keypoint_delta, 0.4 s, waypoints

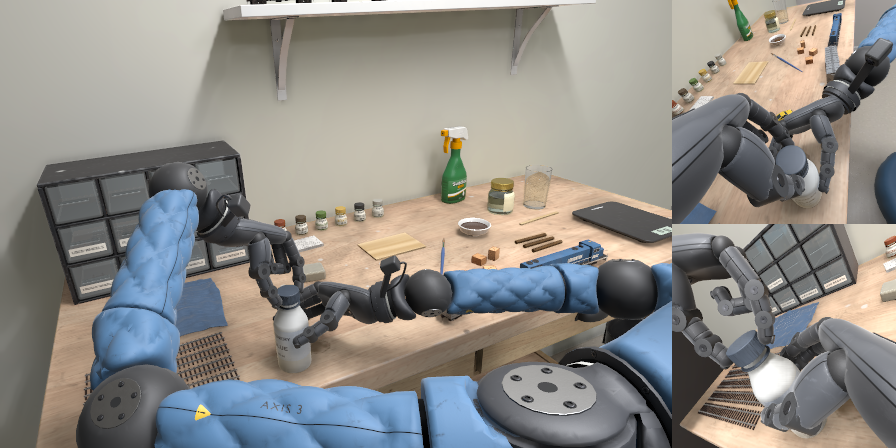R -91 430 608, -81 34 -48, -51 0 86, 46, tips 17 12 123, 26 74 125, 6 74 124, -15 74 121. L -95 363 610, 28 94 -21, -49 -5 -87, 20, tips 18 -19 124, 25 -67 125, 6 -45 64, -14 -43 57. Camera 498, -2 39 92, 100 5 0

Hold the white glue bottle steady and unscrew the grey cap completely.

R500504501493501511507501487t501538490i498479495m500488497r500495499 L493500487521500507502501539t500506500i501488499m500501506r500502506
